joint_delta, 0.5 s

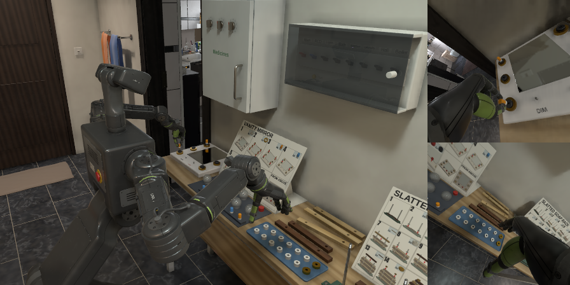R joints 92 112 -76 128 -91 68 -162, 321 -441 208, -1 0 -100, 100 -1 -1, 96, tips 15 -12 123, 21 106 124, 4 106 125, -13 107 122, -28 104 102. L joints 87 79 -97 97 64 -52 44, 503 469 84, -1 0 -100, -97 -26 1, 2, tips 15 -34 125, 16 -57 126, 7 -45 64, -11 -42 57, -22 -42 52. Torso joints 355. Base. Camera -329 -1118 831, 51 77 -38, 83 -56 0

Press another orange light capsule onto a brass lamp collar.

Rt500500500 L499499500503494499507498t501491497i501508497m500500500r500500500l501500500 B500500500
